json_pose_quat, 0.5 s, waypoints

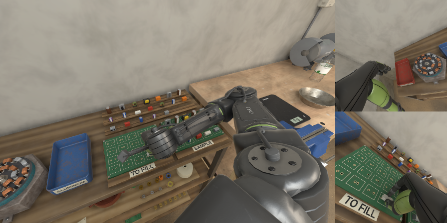R 366 -214 37, 2 -2 -100, 95 -33 3, 1, tips 15 34 124, 16 55 125, 6 45 63, -10 43 56, -22 41 51. L 461 371 329, 0 0 -100, -100 0 0, 96, tips 15 12 123, 21 -106 124, 4 -106 125, -13 -107 122, -28 -104 102. Base. Head -42 43. Camera 84 -54 552, 54 -48 -69, -66 -75 0
{"right": {"position": [0.366, -0.214, 0.037], "rotation": [0.015, 0.814, 0.581, 0.003], "gripper": 0.001, "thumb": [0.015, 0.034, 0.124], "index": [0.016, 0.055, 0.125], "middle": [0.006, 0.045, 0.063], "ring": [-0.010, 0.043, 0.056], "little": [-0.022, 0.041, 0.051]}, "left": {"position": [0.461, 0.371, 0.329], "rotation": [0.001, 0.707, -0.707, 0.000], "gripper": 0.096, "thumb": [0.015, 0.012, 0.123], "index": [0.021, -0.106, 0.124], "middle": [0.004, -0.106, 0.125], "ring": [-0.013, -0.107, 0.122], "little": [-0.028, -0.104, 0.102]}, "base": [0.000, 0.000, 0.000], "head": [-0.725, 0.756]}

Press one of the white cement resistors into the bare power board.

{"right": {"position": [0.366, -0.214, 0.028], "rotation": [0.022, 0.815, 0.579, 0.000], "gripper": 0.000, "thumb": [0.017, 0.049, 0.119], "index": [0.019, 0.042, 0.120], "middle": [0.006, 0.044, 0.063], "little": [-0.021, 0.041, 0.051]}, "left": {"position": [0.461, 0.372, 0.329], "rotation": [0.002, 0.707, -0.707, 0.000]}}
